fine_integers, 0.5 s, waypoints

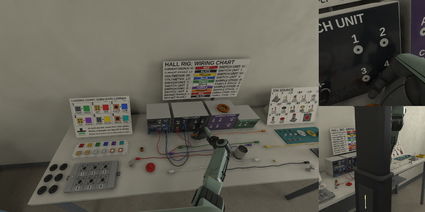R 342 648 22, -61 36 -71, 52 86 -1, 15, tips 19 32 148, 20 80 150, 8 52 89, -13 48 79. Base. Head 86 42. Camera 36 84 841, 5 74 -67, 100 -7 0
34215,64773,2234,-6417,-22826,-2528,1510,1928,3203,14838,2024,8009,15029,809,5236,8913,-1332,4834,7917,0,0,0,14995,7318

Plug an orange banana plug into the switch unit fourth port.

34205,64798,1521,-6442,-22846,-2559,1165,1920,3490,14842,2036,7577,15023,802,5265,8869,-1330,4832,7901,-9,0,-1,14986,7321
